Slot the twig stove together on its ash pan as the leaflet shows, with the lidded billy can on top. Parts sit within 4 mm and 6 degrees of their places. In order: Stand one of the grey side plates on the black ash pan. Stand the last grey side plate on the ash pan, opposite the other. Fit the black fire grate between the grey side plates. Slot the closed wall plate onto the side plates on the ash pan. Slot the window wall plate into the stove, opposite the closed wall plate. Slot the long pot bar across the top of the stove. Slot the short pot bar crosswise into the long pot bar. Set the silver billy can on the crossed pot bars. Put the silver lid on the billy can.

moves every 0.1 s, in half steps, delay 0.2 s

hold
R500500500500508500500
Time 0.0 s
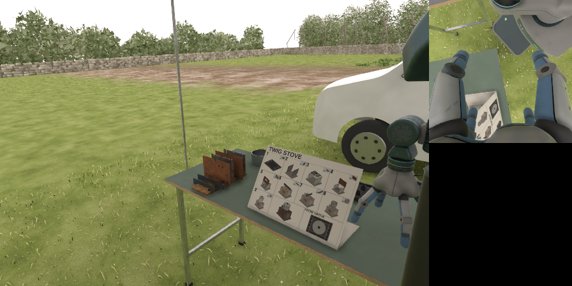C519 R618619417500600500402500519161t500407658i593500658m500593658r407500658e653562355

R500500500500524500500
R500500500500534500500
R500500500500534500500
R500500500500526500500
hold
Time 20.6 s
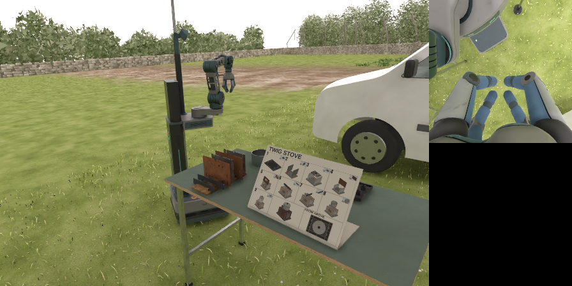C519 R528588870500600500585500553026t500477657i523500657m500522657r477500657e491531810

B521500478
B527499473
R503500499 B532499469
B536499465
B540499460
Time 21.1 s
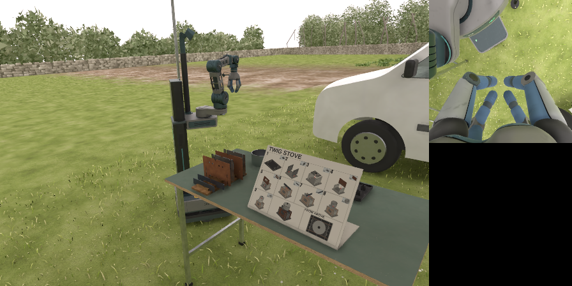C519 R542588866500600500589500545026t500477657i523500657m500522657r477500657e498531809

B545498453
B550498448
R502500497 B554497445
B557497441
B560497437
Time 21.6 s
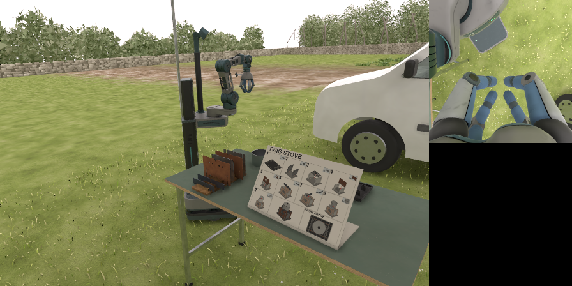C519 R570588854500600500596500529026t500477657i523500657m500522657r477500657e515531805

B563496435
B565496431
B568495430
B570495428
B571495426
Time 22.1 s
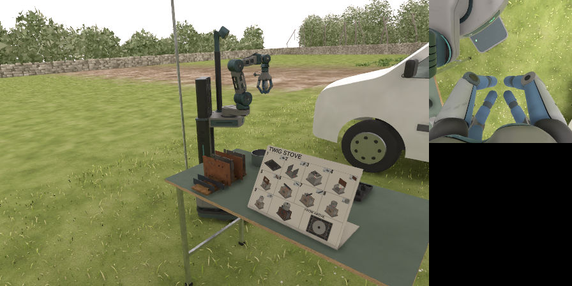C519 R603588828500600500600500504026t500477657i523500657m500522657r477500657e538531795

B572495426
B573494425
B574494424
B574494425
B573494426
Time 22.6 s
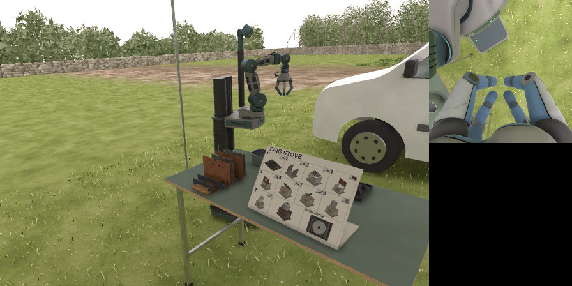C519 R634588789500600500597500475026t500477657i523500657m500522657r477500657e562531777

B572494426
B571494428
B569495430
B567495433
B565495435
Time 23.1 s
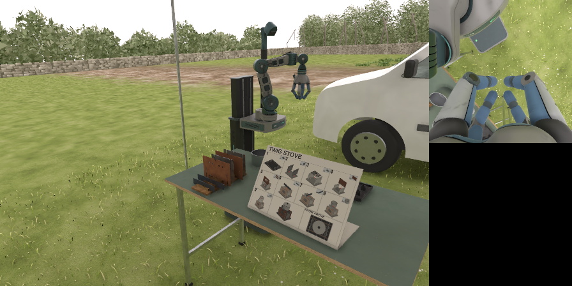C519 R651588743500600500585500448026t500477657i523500657m500522657r477500657e579531752

B563496438
B560496443
B556497446
B552497449
B548497454
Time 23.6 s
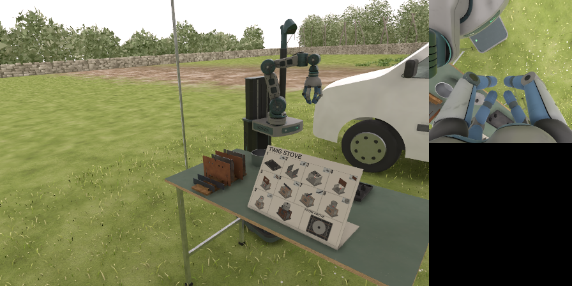C519 R655588700500600500570500428026t500477657i523500657m500522657r477500657e588531726

B544498458
B540498464
R501500503 B535499468
B530499473
B525499478
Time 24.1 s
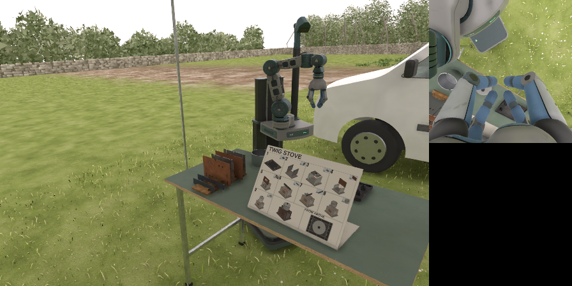C519 R651588670500600500555500417026t500477657i523500657m500522657r477500657e590531707

B521500483
R502500501 B515500488
B510500492
B505500495
hold
